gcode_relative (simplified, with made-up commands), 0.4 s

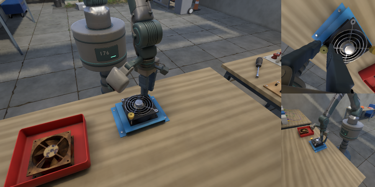R 615 55 80, 1 0 -100, 47 -88 0, 22. Camera 1026 -149 503, -67 30 -68, 40 92 1

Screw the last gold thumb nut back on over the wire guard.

G91 G1 X0.4 Y-2.4 Z1.3 A-0.1 B-0.1 C1.4 S37.7
